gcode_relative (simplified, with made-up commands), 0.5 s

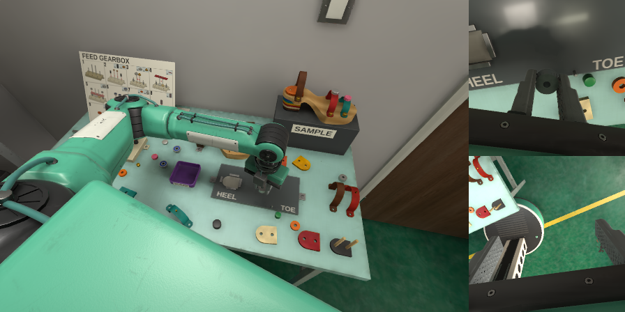R 495 -414 522, 0 0 -100, 0 -100 0, 110. L 453 106 79, 0 0 -100, -10 -100 0, 25. Base. Head 27 52. Camera 122 33 659, 55 28 -79, 46 -89 0

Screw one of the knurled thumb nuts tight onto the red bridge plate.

T1 G91 G1 X-0.1 Y0.8 Z0.3
T2 G91 G1 X-2.2 Y118.4 Z11.8 A-0.2 B0.0 C-4.5 S0.0
